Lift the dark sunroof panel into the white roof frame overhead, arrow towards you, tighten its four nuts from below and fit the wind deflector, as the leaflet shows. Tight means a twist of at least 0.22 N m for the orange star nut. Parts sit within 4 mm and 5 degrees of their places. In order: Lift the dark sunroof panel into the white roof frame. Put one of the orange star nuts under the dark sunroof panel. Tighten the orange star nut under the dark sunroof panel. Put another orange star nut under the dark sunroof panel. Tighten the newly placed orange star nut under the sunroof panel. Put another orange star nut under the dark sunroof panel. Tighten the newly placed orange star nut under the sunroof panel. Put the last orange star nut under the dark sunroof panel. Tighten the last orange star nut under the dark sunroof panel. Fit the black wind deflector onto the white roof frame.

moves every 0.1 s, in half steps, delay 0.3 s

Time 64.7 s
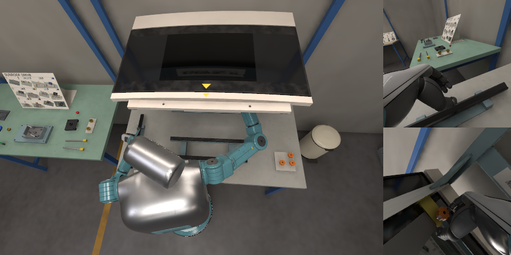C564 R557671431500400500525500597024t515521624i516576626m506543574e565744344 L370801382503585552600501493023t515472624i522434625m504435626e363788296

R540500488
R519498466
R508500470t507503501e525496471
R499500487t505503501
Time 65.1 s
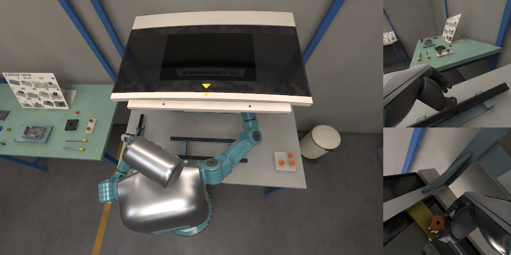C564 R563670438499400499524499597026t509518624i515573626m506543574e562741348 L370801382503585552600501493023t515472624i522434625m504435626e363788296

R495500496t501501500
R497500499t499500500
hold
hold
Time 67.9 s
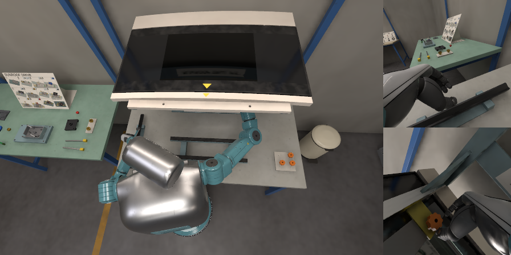C564 R563671439499400500524500597024t509519624i515572625m506543574e562741348 L370801382503585552600501493023t515472624i522434625m504435626e363788296

Rt502501500
hold
R497498499t499500500
hold
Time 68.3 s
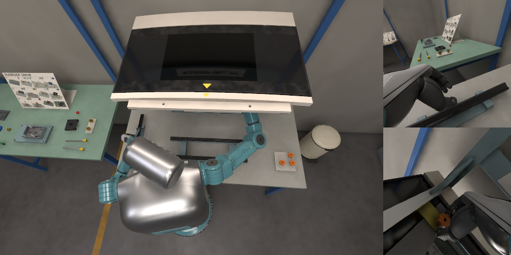C564 R565671434500400500524500597023t516520624i516573625m506543574e565741344 L371800382503585552600501493023t515472624i522434625m504435626e363788296

hold
R501500502
Rt500502500i500498500
R503500501t500504500i500496500
Ri500496500
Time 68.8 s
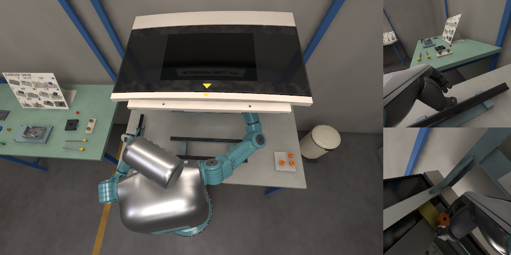C564 R564671434500400500524500597023t516520624i516573625m506543574e565741344 L370800382503585552600501493023t515472624i522434625m504435626e363788296

Rt499504500i499496500
Rt500504500i500501500
Rt500502499i500497499
Rt501509498i502488497m500500498
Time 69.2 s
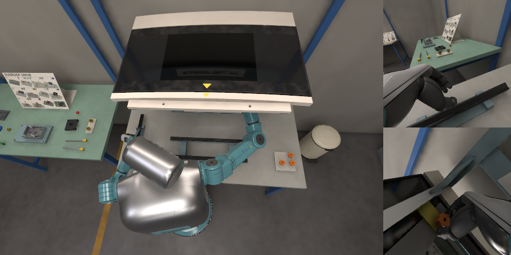C564 R565671434500400500524500597018t515524624i515570626m506543574e565741344 L370800382503585552600501493023t515472624i522434625m504435626e363788296

Rt501516496i502480495m500500497
R500500500500498500500t502519495i503479494m500500497
R500500500500486500500t502519495m500500497
R502500499500474500500t502520494i503480494m500500497
R502500499500468500500t502516496i502483496m500500497
R500500500500466500500t503518495i502481495m500500497
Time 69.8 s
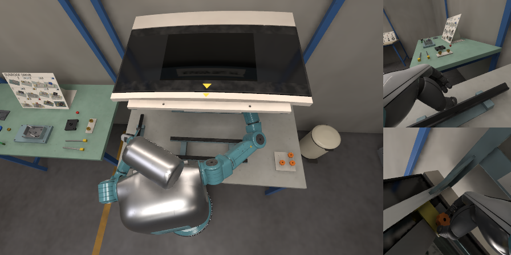C564 R565671434500400500523500597015t515526624i515568625m507544571e566741344 L370800382503585552600501493023t515472624i522434625m504435626e363788296

R500500500500464500500t505519495i502480494m500500497
R500500500499464498500t507520495m500500497
R499500498499464498500t509520495m500500497
R497500499500464500500
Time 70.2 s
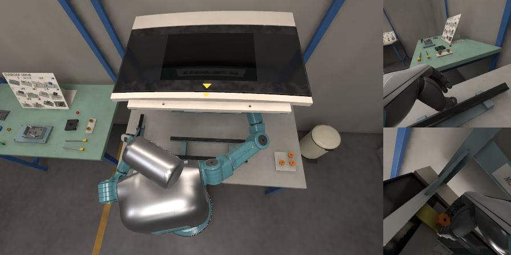C564 R565671434500400500500500600015t511526624i516568625m507544567e569737341 L371800382503585552600501493023t515472624i522434625m504435626e363788296

R500500500500464500500
R500500500500466500500t511520494m500501499
R499500498500478500500
R499500498500490500500
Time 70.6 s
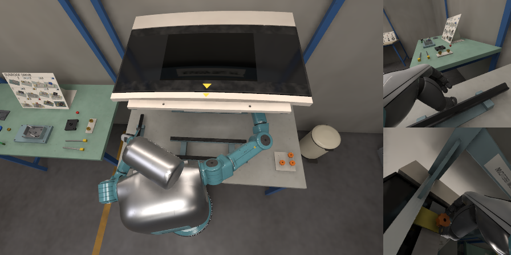C564 R565671434500400500475500597014t510526624i516567625m507544564e571733340 L371800382503585552600501493023t515472624i522434625m504435626e363788296

hold
hold
R505500501498488501500
R505500501498476501500t511520494i502483494
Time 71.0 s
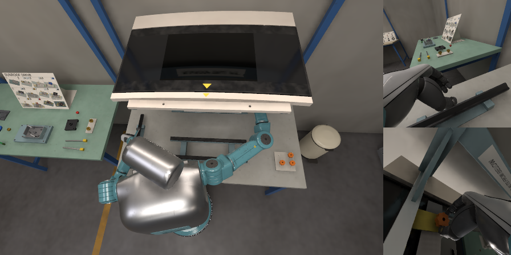C564 R564671434499400500463500593014t512527624i516566625m507545563e571732340 L370800382503585552600501493023t515472624i522434625m504435626e363788296

R505500501500470500500
R506500503500468500500
R506502503498468501500
R506502503498472501500t514520494i502485495
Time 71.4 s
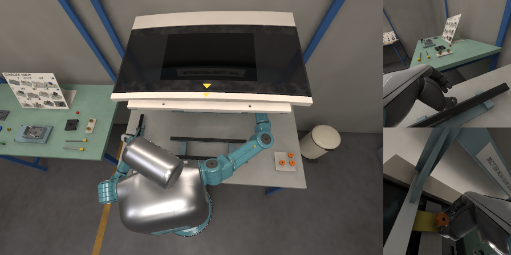C564 R564671434499400500453500588014t511527624i516566625m507545563e571730341 L370800382503585552600501493023t515472624i522434625m504435626e363788296

R506502503498482501500
R510502506499492503500
hold
hold
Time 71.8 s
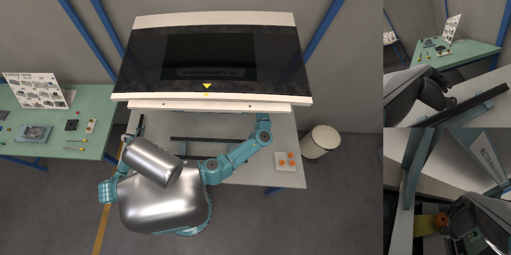C564 R563670433499400500436500577012t511528623i516564624m507545563e570729343 L370800381503585552600501493023t515472624i522434625m504435626e363788296

R511502507498488501500
R511502507498474501500
R511502507498468501500t515518494i501487496
R511502510498468501500
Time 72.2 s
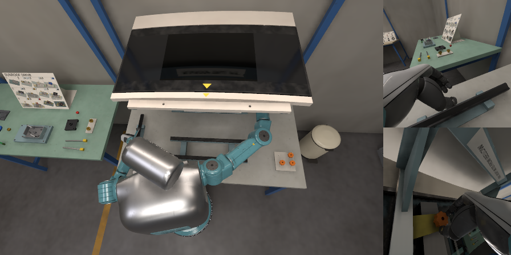C564 R563670433499400499434500575011t511528623i516564624m507545563e569729344 L370800381503585552600501493023t515472624i522434625m504435626e363788296

R511504510499480503500
R511504510498492504500t507516496i503485496
hold
hold
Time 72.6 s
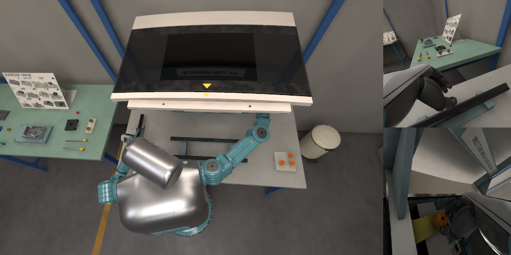C564 R563670433498400499420501559010t509529622i515564624m507545563e565727349 L370800381503585552600501493023t515472624i522434625m504435626e363788296

hold
R503504505500500500500
Rt512515496i502485495
R505502504
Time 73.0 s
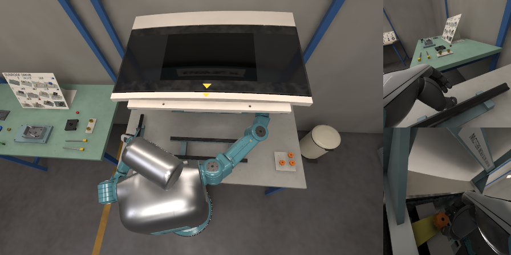C564 R564670433499400499418500558009t506530622i516563624m507545563e565727349 L370800381503585552600501493023t515472624i522434625m504435626e363788296

hold
R502502503500500500500
hold
hold
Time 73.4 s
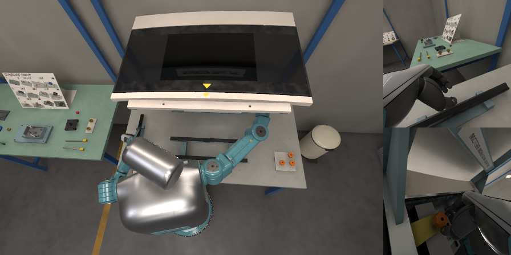C564 R563670433498400499418501558009t508529623i517563624m507545563e565727348 L370800382503585552600501493023t515472624i522434625m504435626e363788296

hold
R501502502500500500500
hold
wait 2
Rt507516496i501489496
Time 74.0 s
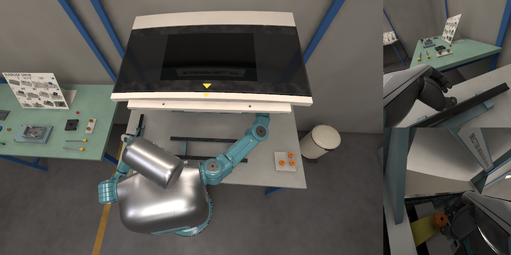C564 R563670432497400499418501557009t510529623i517562624m507545563e566727348 L370800382503585552600501493023t515472624i522434625m504435626e363788296

R504502507t506514496i501490496
R508502509499502503500t503506499i501495499
R513502513498502504500t500499500i501500500
R514502515496502505500t501499500i501501500
R512502512498502504500t503499500i501500500
Rt505499500i501500499
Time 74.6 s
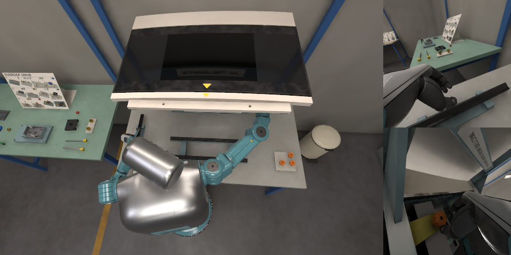C564 R563670432498400498418501557009t509529623i516562624m507545563e565727349 L370800381503585552600501493023t515472624i522434625m504435626e363788296

R508502505t505497500i500502499
Rt508493501i499508500m500499505
Rt510493501i499509501m500498507
Rt509494501i499508501m500499507
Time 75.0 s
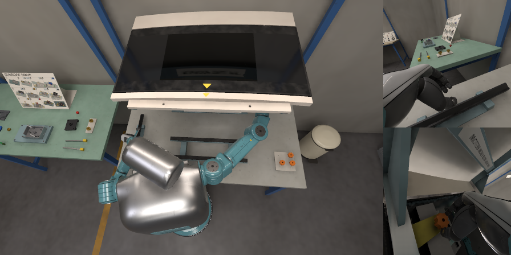C564 R564670434499400500418501558014t506526623i516566624m507545563e565727349 L370800382503585552600501493023t515472624i522434625m504435626e363788296

Rt503498501i500503501m500500506
Rt499500501
Rt498502500i500499500m500501503
R500502500500504500500
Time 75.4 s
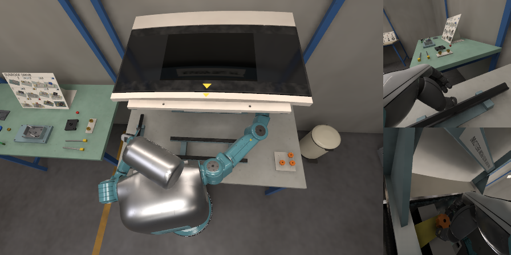C564 R565671434499400500419500558026t517518624i515575625m507543570e565727349 L371800382503585552600501493023t515472624i522434625m504435626e363788296

R500502500500510500500
R503500501500522500500
R503500501501532502500
R503500501501536502500
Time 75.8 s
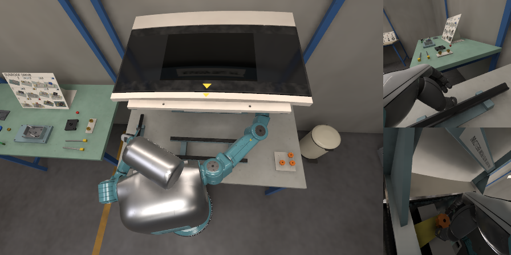C564 R565671434499400500420500560025t516519624i515575625m507544574e565727348 L370800382503585552600501493023t515472624i522434625m504435626e363788296

R500500500500536500500
R500500500500538500500
R501500502500538500500
R501500502500538500500
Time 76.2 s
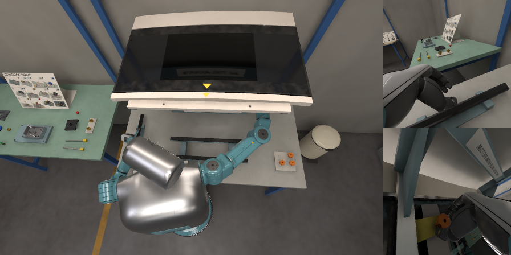C564 R565671434500400499435499576025t516519624i515575625m507544574e569729343 L370800382503585552600501493023t515472624i522434625m504435626e363788296

R501500502500538500500
R501500502500538500500
R501500502500538500500
R500502500500538500500
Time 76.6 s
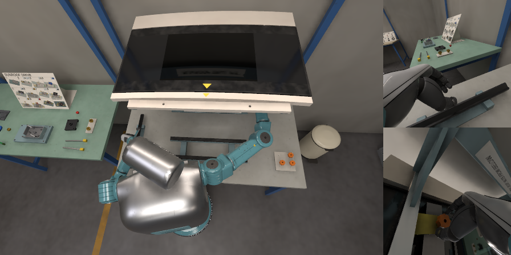C564 R565671435500400499458499591025t516519624i515575625m507544574e571732340 L370800382503585552600501493023t515472624i522434625m504435626e363788296

R500502500500538500500
R501500502500538500500
R501500502500538500500
R501500502500538500500
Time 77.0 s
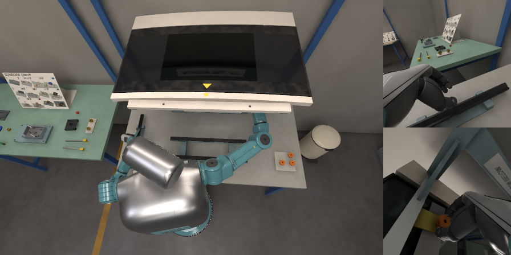C564 R565671435500400500485500599025t516519624i515575625m507544574e570736341 L370800382503585552600501493023t515472624i522434625m504435626e363788296

R501500502500540500500
R501500502500540500500
R501500502500538500500
R500500500500532500500
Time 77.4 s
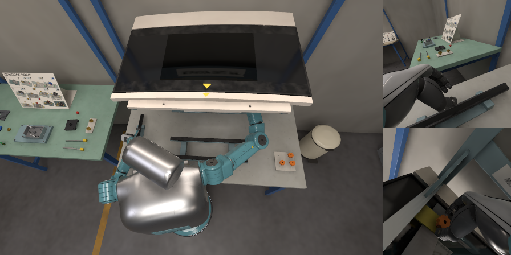C564 R566671435499400500512500599025t516519624i515575625m507544574e565741344 L370800382503585552600501493023t515472624i522434625m504435626e363788296

R498500501501526502500t499500500
R498500501501516502500
R500500500t499501500
hold
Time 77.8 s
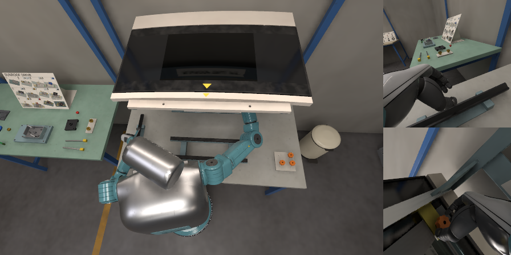C564 R566671435500400500537500593026t516518624i515575625m507544574e560745348 L370800382503585552600501493023t515472624i522434625m504435626e363788296

hold
Rt499501501
hold
R495498496
R491498493t500501500i500497500
Ri500496500
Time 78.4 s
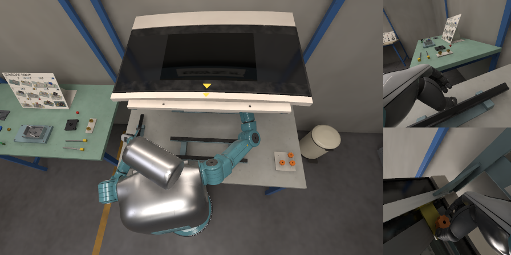C564 R566671435500400500541500591026t515518625i515575625m507544574e560745349 L370800382503585552600501493023t515472624i522434625m504435626e363788296

Rt501500499i500496500
Ri500496500
Ri500496500
R499500498i500496500
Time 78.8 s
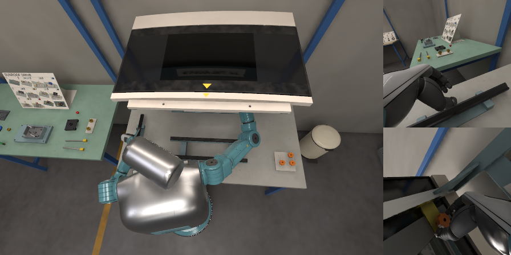C564 R565671434500400500541500591023t515520625i515571625m507544574e560746348 L370800382503585552600501493023t515472624i522434625m504435626e363788296

Rt500501500i500499500
Rt500507499i500494498m500500499
Rt501515497i502487496m500500497
Rt502520495i503480494
Rm500500497
Rt501517496i502480494m500500497
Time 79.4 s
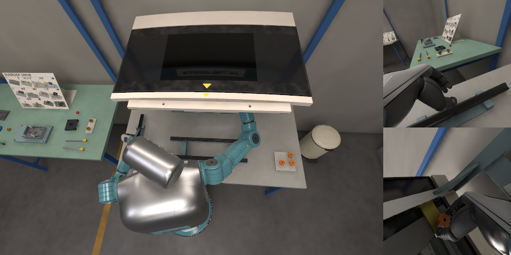C564 R565671434500400500541500591017t515524623i515568625m507544573e560746348 L371800382503585552600501493023t515472624i522434625m504435626e363788296

R500500500500496500500m500500497
R500500500500482500500m500500497
R499500498500470500500m500500497
R499500498499464498500
R497500499499462498500t504517496m500500497
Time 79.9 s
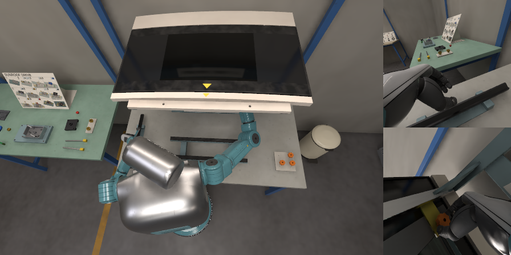C564 R565671434500400500539500592016t515525624i515567625m507544568e561745347 L371800382503585552600501493023t515472624i522434625m504435626e363788296

R497500499500460500500
R496500500500460500500t508517496m500500497
R495500499500460500500
R499500498500466500500t511518496i503482495m500501499
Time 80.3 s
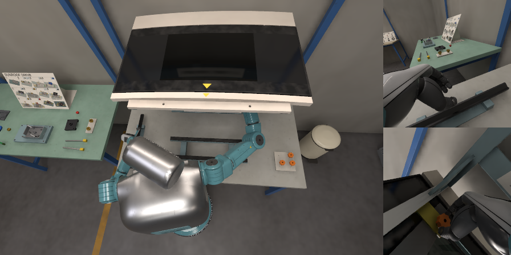C564 R565671434500400500515500599015t510525623i515567625m507544565e566741343 L371800382503585552600501493023t515472624i522434625m504435626e363788296

R503500498500480500500
hold
hold
R505498497502490499500
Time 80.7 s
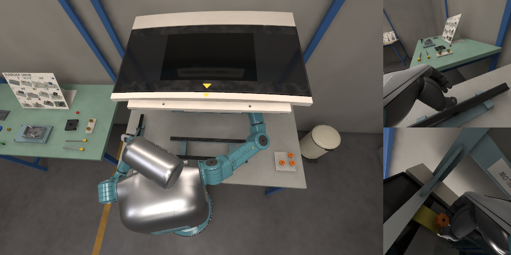C564 R564671435500400500490500599015t511525623i516565625m507545563e569737341 L370801382503585552600501493023t515472624i522434625m504435626e363788296

R505498497502482499500
R505498497500478500500t512518495
R503498498501480502500
R505498497501486502500
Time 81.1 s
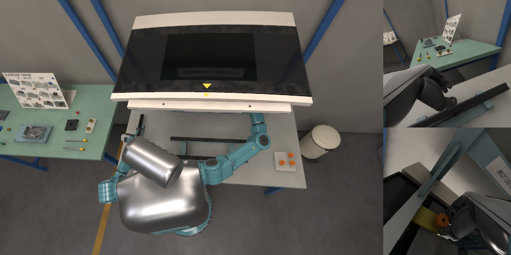C564 R564671435499400500485500599015t510525623i517565625m507545563e570736340 L370801382503585552600501493023t515472624i522434625m504435626e363788296

Rt514518495
R506500499500498500500
hold
Rt516518495i501484494
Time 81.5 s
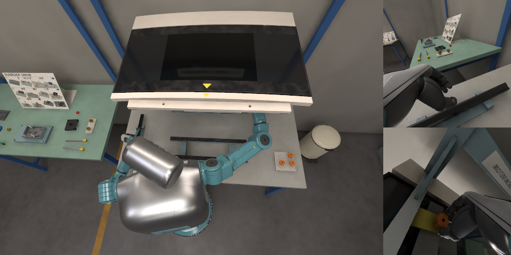C564 R564671435500400500474500597015t509525623i517565625m507545563e570734340 L370801382503585552600501493023t515472624i522434625m504435626e363788296

R502500499500500500500
hold
hold
Rt512519495i501487496
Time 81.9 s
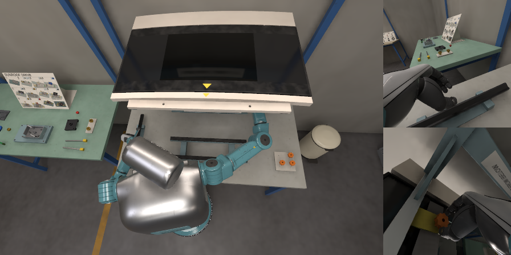C564 R564671435499400500475500597015t510525623i517565625m507545563e570734340 L370800382503585552600501493023t515472624i522434625m504435626e363788296

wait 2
Rt506509498i501493498
R515500503501498502500t500499500i501500500
Rt500499500i500501500
Rt502498500i501501500
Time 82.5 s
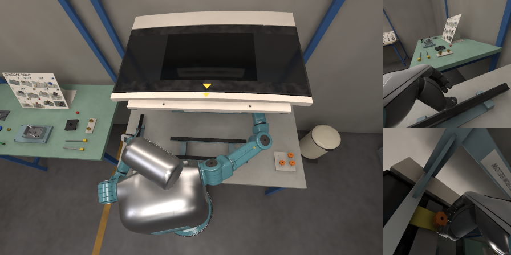C564 R563671434499400500475500597013t515526624i515564624m507545563e570735340 L370800382503585552600501493023t515472624i522434625m504435626e363788296

Rt503499500i501501500
Rt503498500i501501500
Rt502494500i500506500m500499504
Rt501493500i499509500m500499506
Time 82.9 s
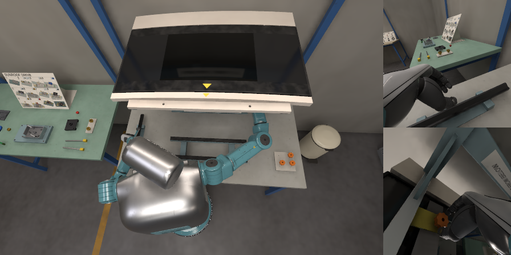C564 R564671434499400500474500597019t513522624i515567625m507545563e570734340 L370800382503585552600501493023t515472624i522434625m504435626e363788296

Rt500496501m500500506
Ri500503501m499500506
Rm499499505
Rt500501500m500499504
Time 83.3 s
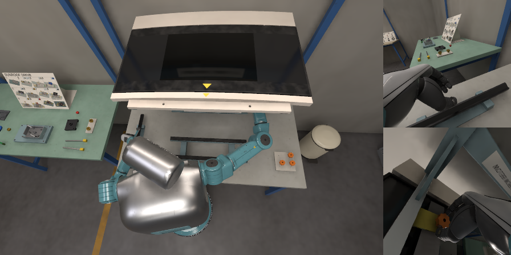C564 R565671434499400500474500597028t515517624i515575625m507544568e570734340 L371800382503585552600501493023t515472624i522434625m504435626e363788296

R500502500m500500502
R500504500
R500510500
R500518500
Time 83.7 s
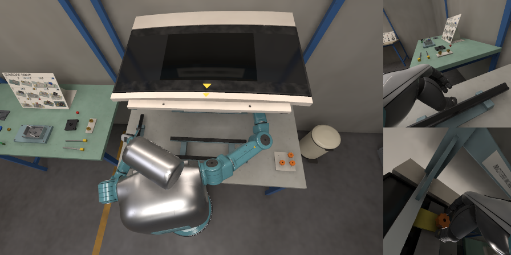C564 R565671434499400500474500597028t515517625i516576626m506543573e570734340 L370800382503585552600501493023t515472624i522434625m504435626e363788296

R500532500499500503500
R500548500500498504500
R501560497501496509500
R502566496502496515500
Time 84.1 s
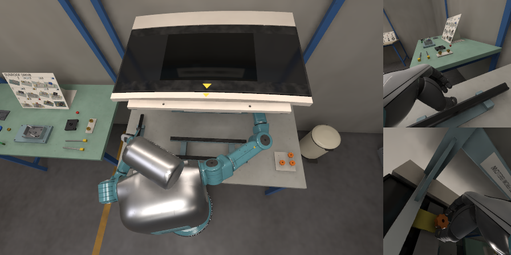C564 R565674434500400500474500597028t515517625i516576626m506544574e571735339 L370800382503585552600501493023t515472624i522434625m504435626e363788296

R505564492504494523500
R510560489505492532500
R518552487505494536500
R526546485506496538500
